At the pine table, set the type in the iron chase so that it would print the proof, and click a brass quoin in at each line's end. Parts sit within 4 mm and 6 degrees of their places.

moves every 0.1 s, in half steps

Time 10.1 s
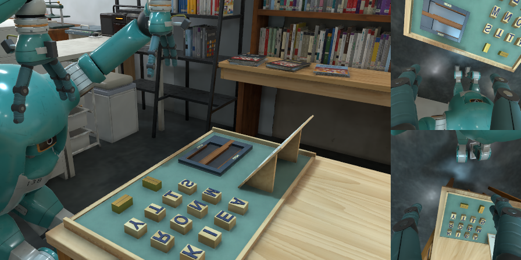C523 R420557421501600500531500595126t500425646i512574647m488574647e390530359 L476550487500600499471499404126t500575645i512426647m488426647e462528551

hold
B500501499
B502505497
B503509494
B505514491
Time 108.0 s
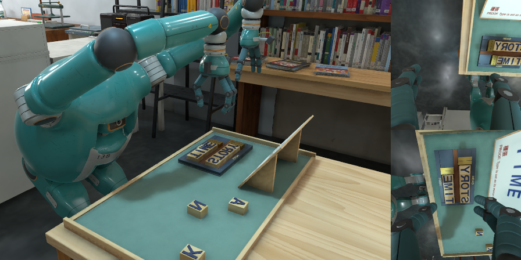C523 R513579488501600500583499445070t500455645i512542646m488542647e455532440 L545567541500600499445499416126t500575645i512426647m488426647e522543603

hold
hold
hold
hold
hold
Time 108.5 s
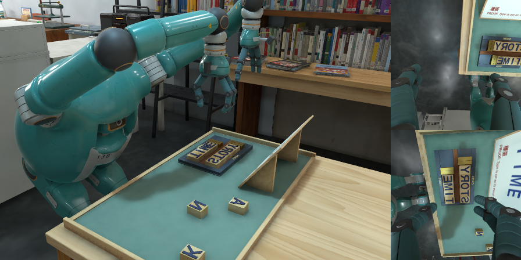C523 R513579488501600500583499445070t500455645i512542646m488542647e455532440 L545567541500600499445499416126t500575645i512426647m488426647e522543603

done
